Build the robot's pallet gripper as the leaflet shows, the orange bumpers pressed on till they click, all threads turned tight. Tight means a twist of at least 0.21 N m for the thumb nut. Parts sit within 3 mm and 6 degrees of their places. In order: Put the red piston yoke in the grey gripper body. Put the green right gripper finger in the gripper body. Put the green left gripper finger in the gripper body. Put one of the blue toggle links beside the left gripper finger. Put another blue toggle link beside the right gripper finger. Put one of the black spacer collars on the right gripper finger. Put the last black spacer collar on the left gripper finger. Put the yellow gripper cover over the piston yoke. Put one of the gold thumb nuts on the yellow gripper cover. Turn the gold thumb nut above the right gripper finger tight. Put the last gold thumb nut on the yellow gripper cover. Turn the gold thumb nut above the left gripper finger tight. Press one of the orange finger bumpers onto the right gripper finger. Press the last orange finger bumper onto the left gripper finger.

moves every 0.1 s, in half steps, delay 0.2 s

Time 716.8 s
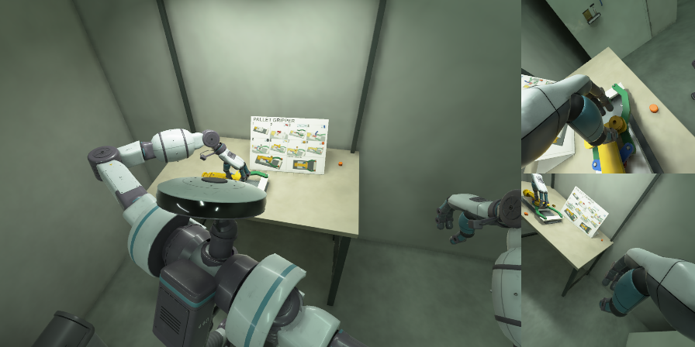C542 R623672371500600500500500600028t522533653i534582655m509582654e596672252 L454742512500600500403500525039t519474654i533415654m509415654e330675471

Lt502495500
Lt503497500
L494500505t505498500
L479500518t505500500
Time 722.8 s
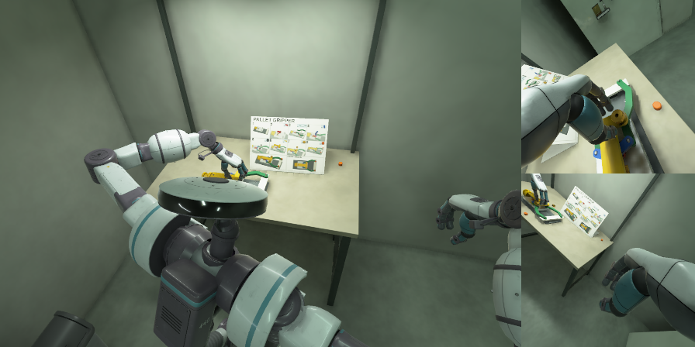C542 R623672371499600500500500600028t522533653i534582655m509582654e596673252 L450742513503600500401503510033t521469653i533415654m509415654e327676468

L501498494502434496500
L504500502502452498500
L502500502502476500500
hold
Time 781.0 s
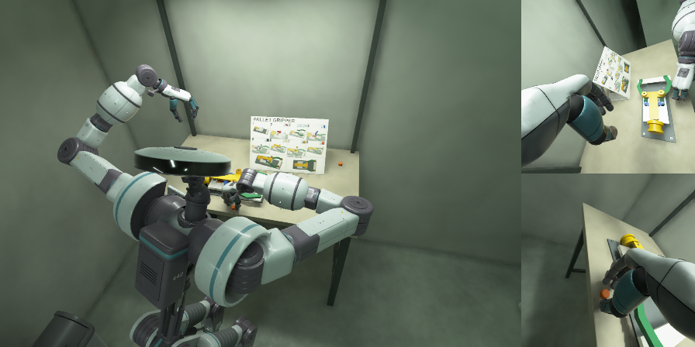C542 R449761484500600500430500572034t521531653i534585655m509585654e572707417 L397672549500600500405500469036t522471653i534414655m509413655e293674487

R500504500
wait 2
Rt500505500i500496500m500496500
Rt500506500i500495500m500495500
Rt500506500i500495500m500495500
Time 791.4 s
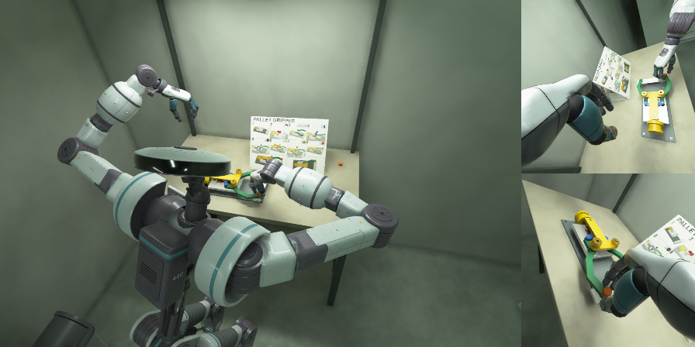C542 R482749492500600500459500591028t521534653i534582655m509582654e584698398 L397672549500600500405500469036t522471653i534414655m509413655e293674487

R548466526500508500500e509472487
R578476541500510500500e514474475
R599488549500512500500e515482469
R615494554500516500500e513490467
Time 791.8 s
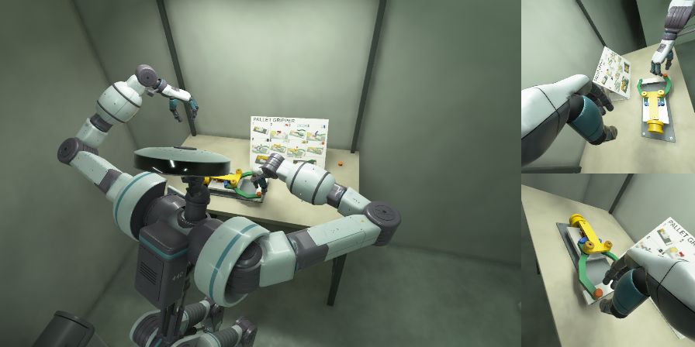C542 R486742494500600500461500592034t521531653i534585655m509585654e585693397 L397672549500600500405500469036t522471653i534414655m509413655e293674487

R619498554500518500500e513494467
R623500549500518500500e511494467
R624504545500516500500e509496471
R628506541502518498500e509498471
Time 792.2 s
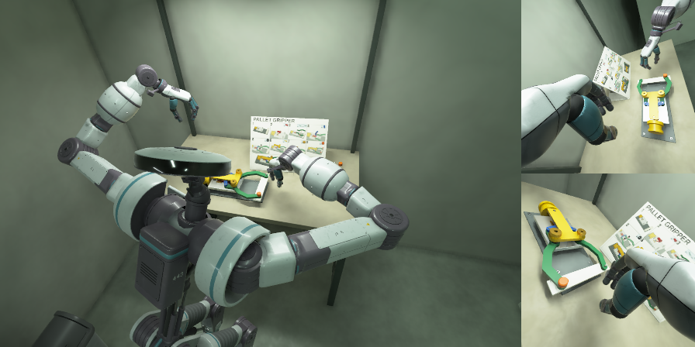C542 R508740505500600499471501596034t521531653i534585655m509585654e588690391 L397672549500600500405500469036t522471653i534414655m509413655e293674487

R628508537502518498500e508500475
R627510533502518498500e506500477
R629510531502520500500e504500482
R627514531500520500500e503502488
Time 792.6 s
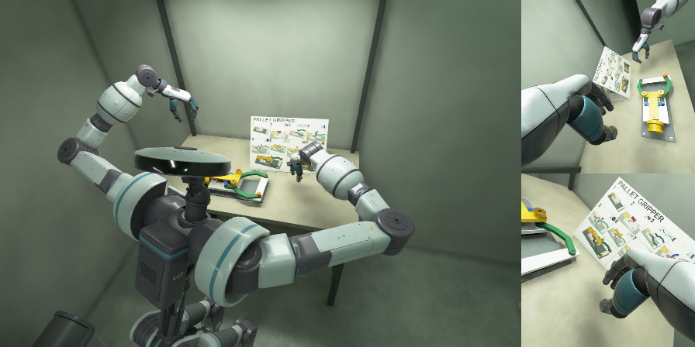C542 R533741513500600499482501598034t521531653i534585655m509585654e590690385 L397672549500600500405500469036t522471653i534414655m509413655e293674487

R627516533500518498500e500504498
R624516539502518498500e497506510
R621518548502518498500e494504521
R614522560502516498500e488508541
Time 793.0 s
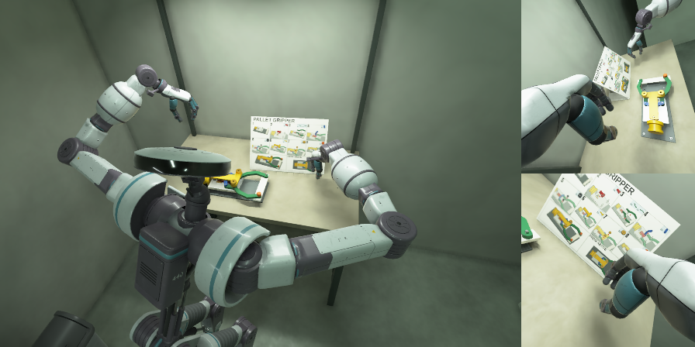C542 R559744519499600499495501600034t521531653i534585655m509585654e590690383 L397672549500600500405500469036t522471653i534414655m509413655e293674487

R603522575502512498500e478510568
R586522591500510498500e468512587
R571520602502508498500e459506602
R553518600502506498500
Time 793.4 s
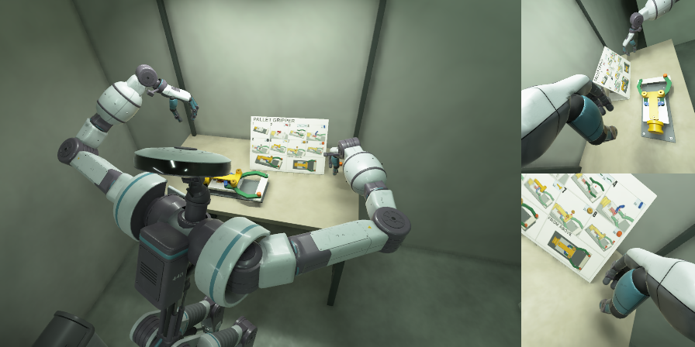C542 R583748530499600499506501600034t521531653i534585655m509585654e588692391 L397672549500600500405500469036t522471653i534414655m509413655e293674487

R538512593
R525510578
R518510565
R510504539
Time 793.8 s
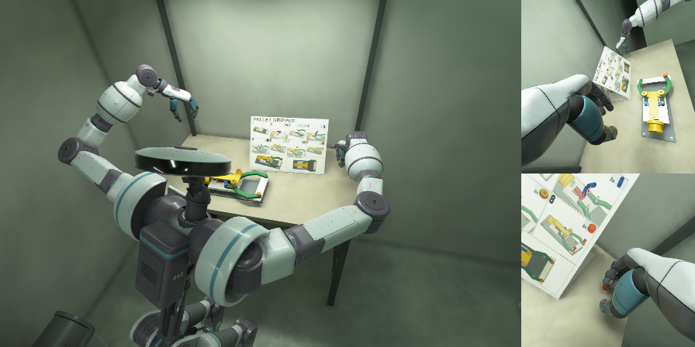C542 R595751549499600499510501600034t521531653i534585655m509585654e578693412 L397672549500600500405500469036t522471653i534414655m509413655e293674488

hold
hold
hold
R498500500
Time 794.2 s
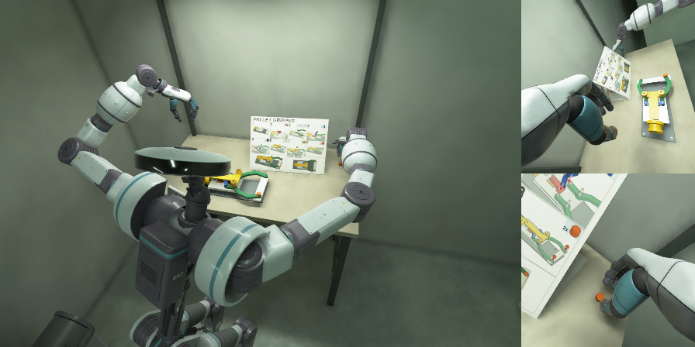C542 R598753558499600500510501600034t521531653i534585655m509585654e571694422 L397672550500600500405500469036t522471653i534414655m509413655e293674487

hold
R498502502
R498502504
hold
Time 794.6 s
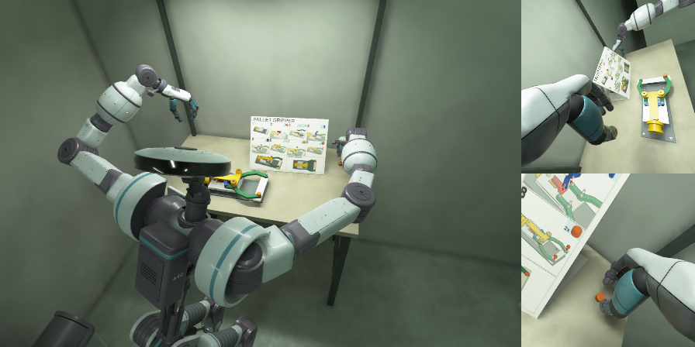C542 R598752558500600500510500600034t521531653i534585655m509585654e572694422 L397672549500600500405500469036t522471653i534414655m509413655e293674487

hold
hold
R502514500
R502528500
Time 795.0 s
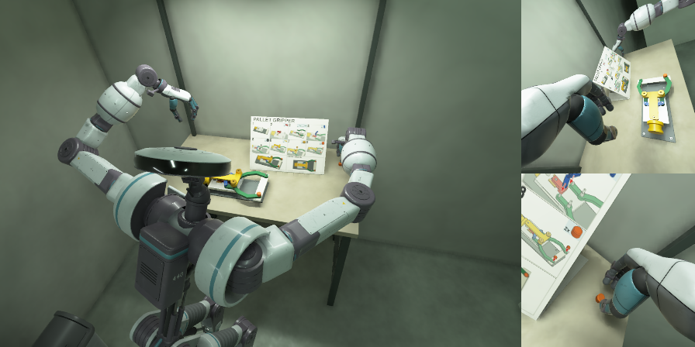C542 R597753558500600500510500600034t521531653i534585655m509585654e571694422 L397672549500600500405500469036t522471653i534414655m509413655e293674487

R502540498
R502540500
R502534500
R500524500
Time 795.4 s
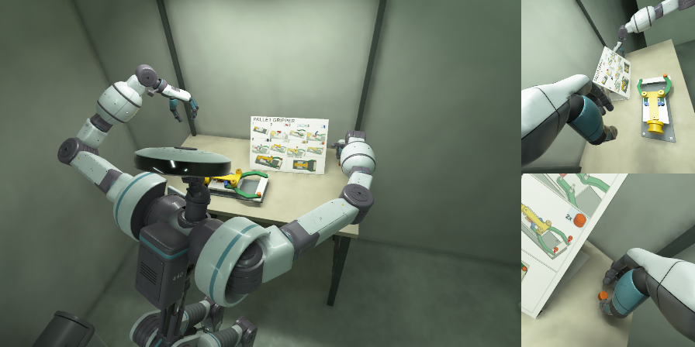C542 R598758558500600500510500600034t521531653i534585655m509585654e571697422 L397672549500600500405500469036t522471653i534414655m509413655e293674487

R498514500e498500500
R498510500
hold
hold
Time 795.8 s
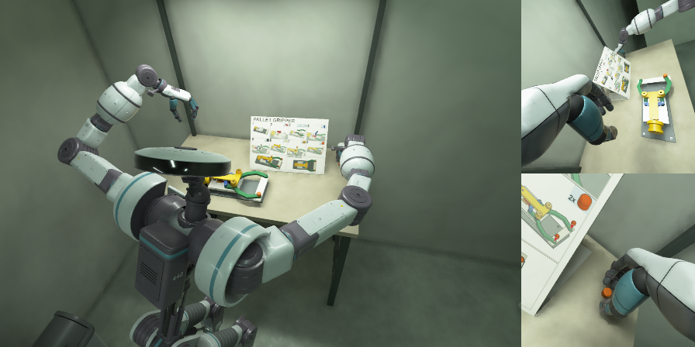C542 R598762558500600500510500600034t521531653i534585655m509585654e570699423 L397672549500600500405500469036t522471653i534414655m509413655e293674487

hold
Rt501501500i500498500m500499500
Rt501504500i500495500m500495500
Ri500495500
Ri500495500m500495500
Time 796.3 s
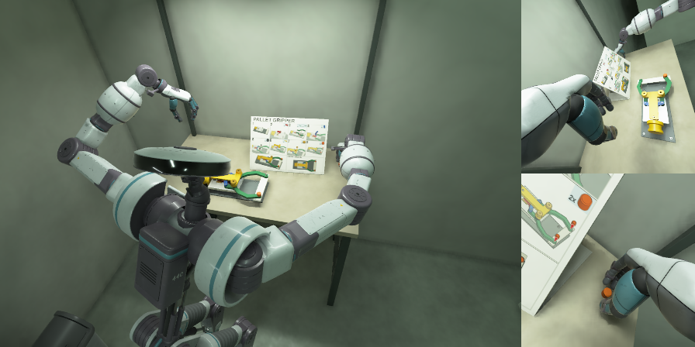C542 R598763558500600500510500600033t521531653i534584655m509585654e570699423 L397672549500600500405500469036t522471653i534414655m509413655e293674487

Rt500504500i500495500m500495500
Ri500495500m500495500
Rt500504500i500494500m500495500
Rt500504500i500494500m500495500
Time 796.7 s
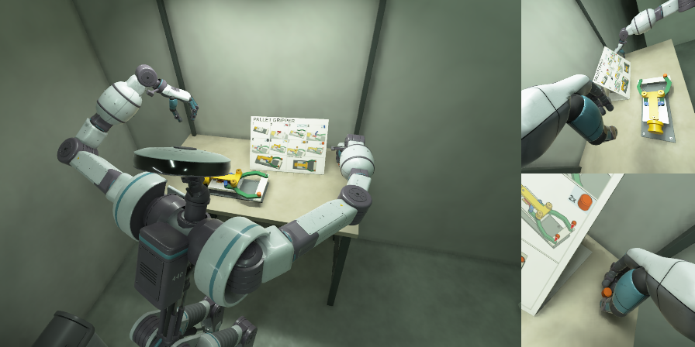C542 R598763558500600500510500600023t521534653i534578655m509578654e570699423 L397672549500600500405500469036t522471653i534414655m509413655e293674487

Rt500505500i500494500m500495500
R500506500t500505500i500494500m500495500
Rt500504499i499497499m500498499
Rt501513496i498494497m499495497
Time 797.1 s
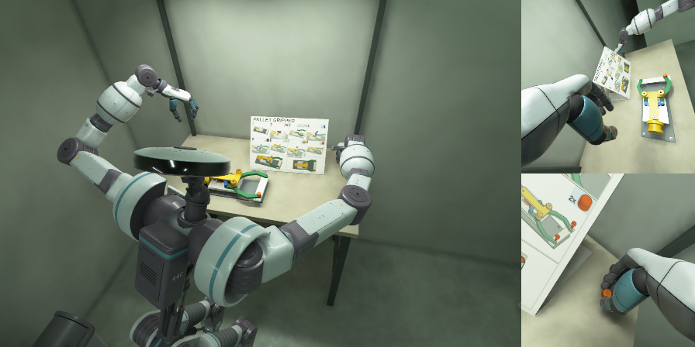C542 R598762558500600500510500600015t521536654i534571655m509572655e570699423 L397672549500600500405500469036t522471653i534414655m509413655e293674487

Rt502522493i498491496m499492495
Rt503525492i498490496m499491495
Ri498488496m499490496
hold
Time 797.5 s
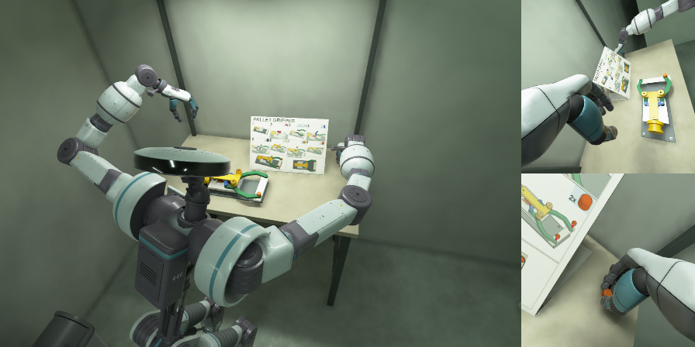C542 R598763558500600500510500600011t521539653i534570655m509571654e570699423 L397672549500600500405500469036t522471653i534414655m509413655e293674487

hold
Rt502523493
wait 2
R500488500
R500470496
R492462473
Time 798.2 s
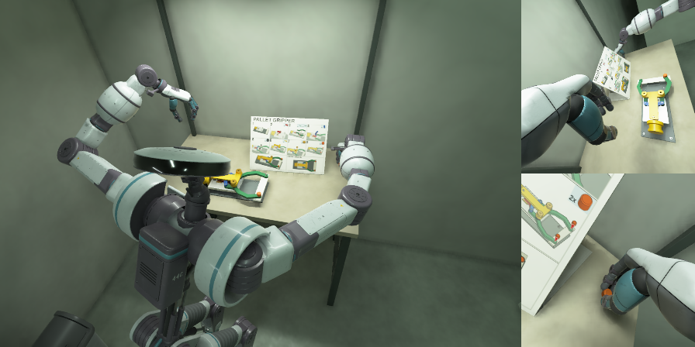C542 R598763558500600500510500600010t521539653i534570655m508571654e570699423 L397672549500600500405500469036t522471653i534414655m509413655e293674487

R483466443
R470470414500498500500e563486398
R455466400500496502500e564480388
R435464399500492502500e555480393
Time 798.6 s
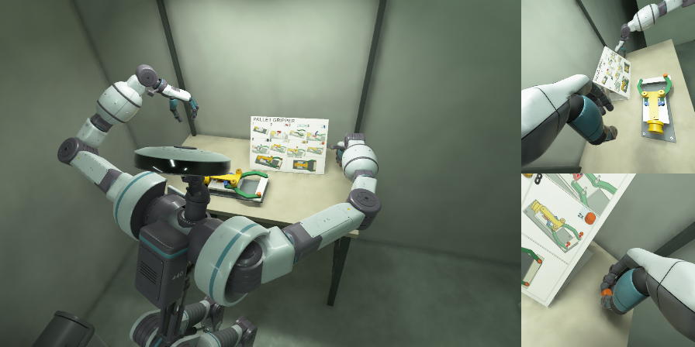C542 R595756551501600500510500600010t521540653i534570655m508571654e575697415 L397672550500600500405500469036t522471653i534414655m509413655e293674487

R416460411498488502500e540482410
R394460437498482502500e523486446
R382462462498478502500e512486475
R372466487498474502500e500488504
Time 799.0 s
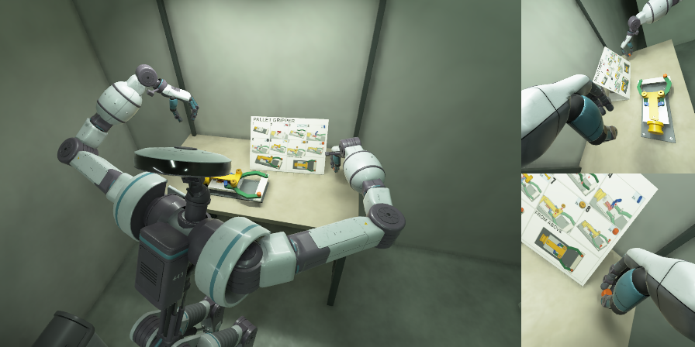C542 R582749532501600501504499600010t521540653i534570655m508571654e586693394 L397672549500600500405500469036t522471653i534414655m509413655e293674487

R370468503498472502500e492488527
R367474514498472502500
R367480516498472502500
R367484514498472502500
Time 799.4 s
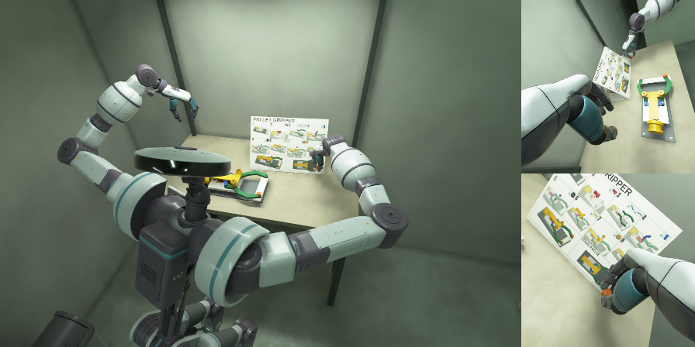C542 R556742530501600501486499599010t521540653i534570655m508571654e587690392 L397672549500600500405500469036t522471653i534414655m509413655e293674487

R369486512498472500500e477496554
R368490506500472500500e477494552
R367494500500472500500e476498548
R371500491500474502500e476506544
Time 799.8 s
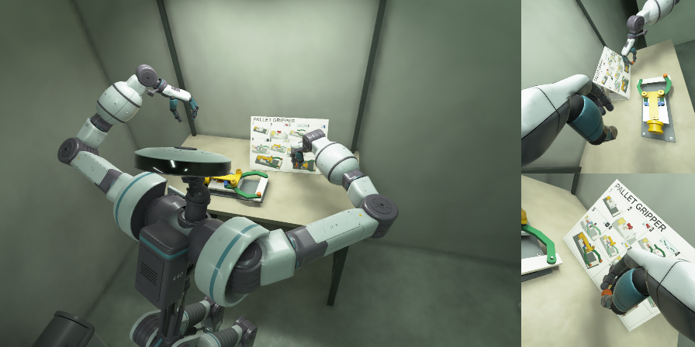C542 R530739533501600500468500595010t521540653i534570655m508571654e583690402 L397672549500600500405500469036t522471653i534414655m509413655e293674487

R376502485500476502500e476506542
R390508482500480502500e479508536
R408512482500482502500
R432520484498486502500
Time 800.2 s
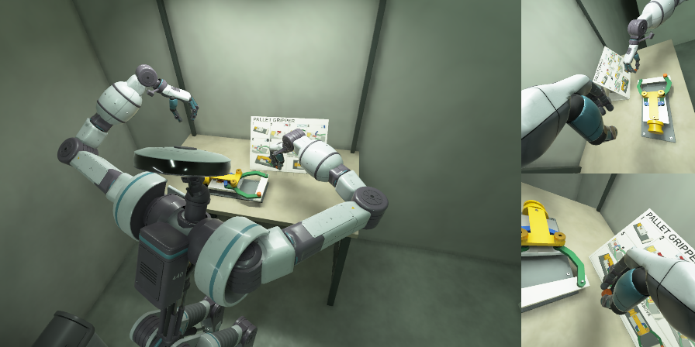C542 R504739531501600501451500587010t521540653i534570655m508571654e578690412 L397672549500600500405500469036t522471653i534414655m509413655e293674487

R451522488500490500500
R475518492
R492506497500498502500
hold
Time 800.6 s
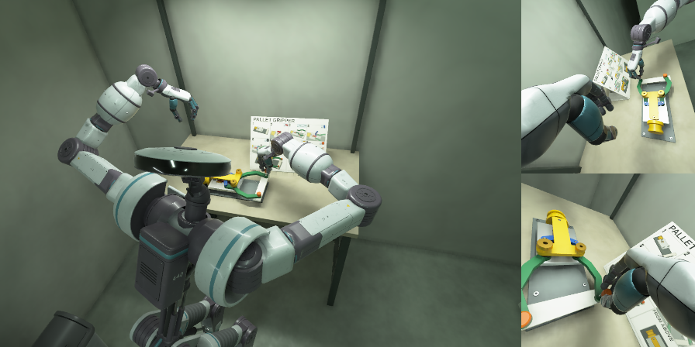C542 R491743528501600500444500583010t521540653i534570655m508571654e575693417 L397672549500600500405500469036t522471653i534414655m509413655e293674487

hold
hold
hold
hold
R502500500
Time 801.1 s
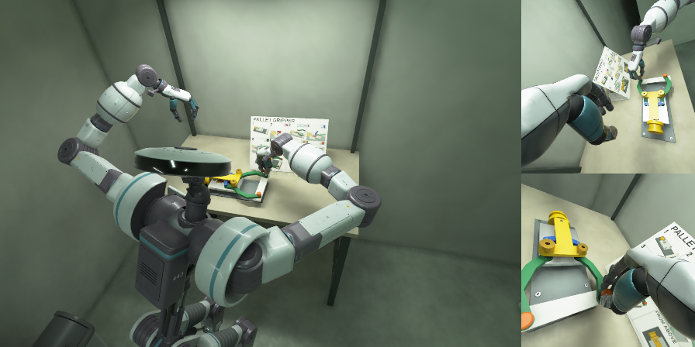C542 R491743528500600500444500583010t521540653i534570655m508571654e575694417 L397672549500600500405500469036t522471653i534414655m509413655e293674487

hold
Rt501522493i497487495m500490495
hold
hold
R500508502
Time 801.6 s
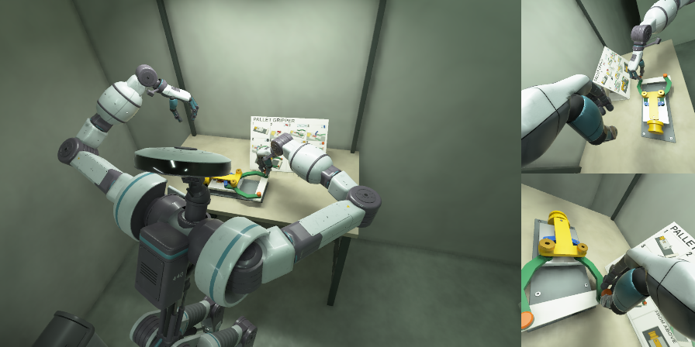C542 R491743528500600500444500583010t521540653i534570655m508571654e575694417 L397672549500600500405500469036t522471653i534414655m509413655e293674487

R500514502
R500516502
R500510502
R500510500
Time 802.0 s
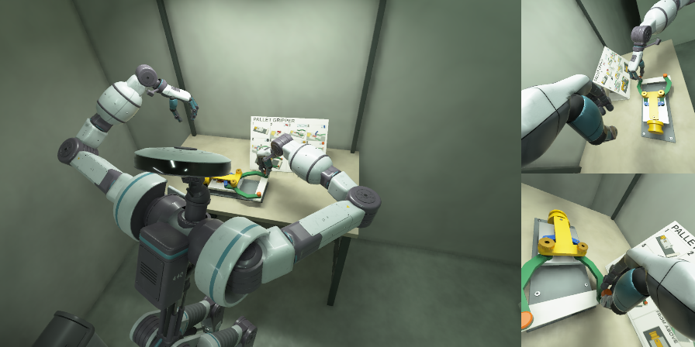C542 R491745528500600500444500583011t521539653i534569655m509571654e575695417 L397672549500600500405500469036t522471653i534414655m509413655e293674487

R498510500
R500512500
R500512500
R500510500
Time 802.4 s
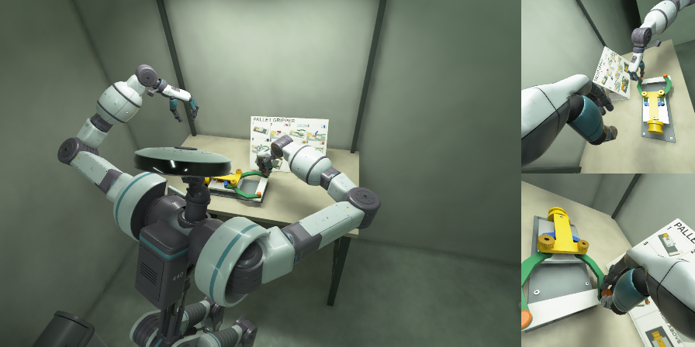C542 R491747528500600500444500583011t521539653i534569655m509571654e575696417 L397672549500600500405500469036t522471653i534414655m509413655e293674487

hold
hold
hold
R500508500
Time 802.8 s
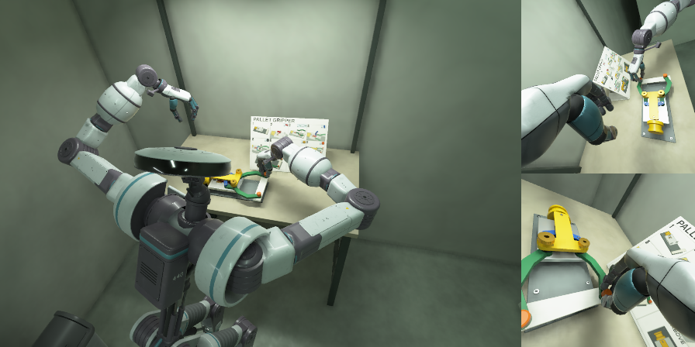C542 R491749529500600500444500583011t520539653i534569655m509571654e575697417 L397672549500600500405500469036t522471653i534414655m509413655e293674487

R500516500
R500520500
R500524500e498500502
R500526500e498500502
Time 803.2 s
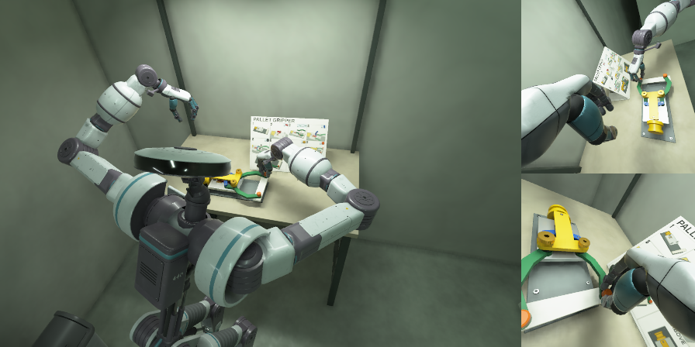C542 R491749529500600501444499583010t520539653i534569655m509571654e574697416 L397672549500600500405500469036t522471653i534414655m509413655e293674487

R502528500498500498500t504523493i498490496e498508500
hold
hold
R502518500
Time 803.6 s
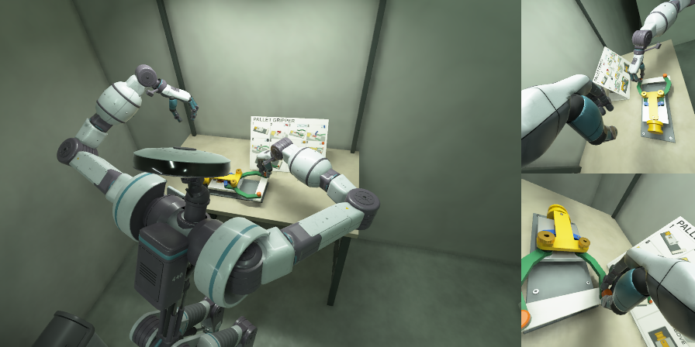C542 R491749529500600501444499583010t520539653i534569654m509571654e575697416 L397671549500600500405500469036t522471653i534414655m509413655e293674487

R502510498
R500500500
R500492500
R500492500
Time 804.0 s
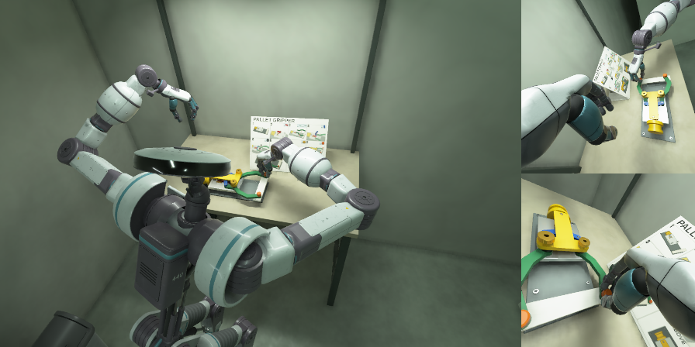C542 R491749529500600501444499583010t521539653i534569654m509571654e575697416 L397672549500600500405500469036t522471653i534414655m509413655e293674487

hold
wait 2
R500502498
R500504498
hold
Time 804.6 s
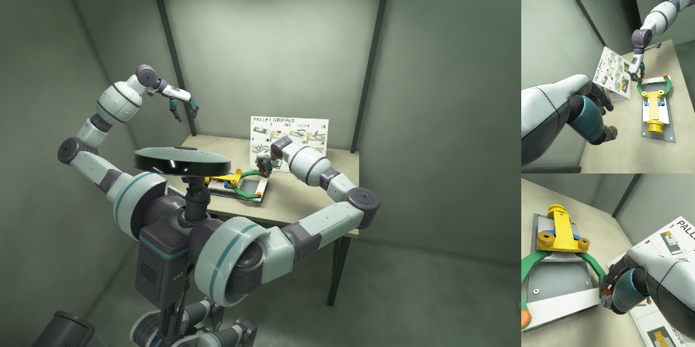C542 R491748529500600500444500583010t521539653i535569654m509571654e574696417 L397672549500600500405500469036t522471653i534414655m509413655e293674487

R500502500
hold
hold
hold
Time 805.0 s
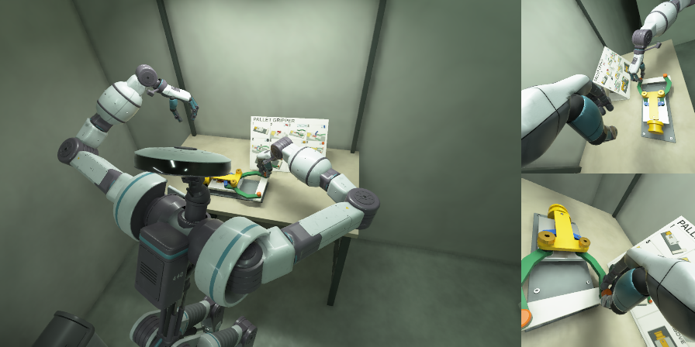C542 R491749528500600500444500583010t521539653i535569654m509571654e575697417 L397672549500600500405500469036t522471653i534414655m509413655e293674487

Rt501512497i498495498m500495498
Rt500499500i500499500m500499500
Ri500501500m500501500
hold
Rt500500499i500501500m500501500
Ri500501500m500501500
Rt500496500i500505500m500506500
Rt500493500i501513500m500511500
Rt501495500i499513499
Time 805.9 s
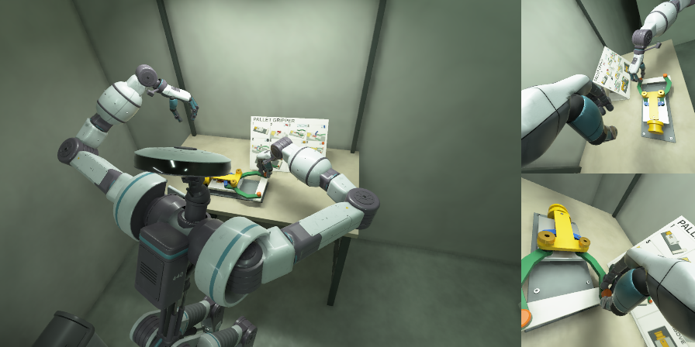C542 R491749528500600500444500583015t521536653i535571655m509573654e574697417 L397672549500600500405500469036t522471653i534414655m509413655e293674487

Rt501499500i499507500m500504500
Rt500502500i499501500
Rt500503500
hold
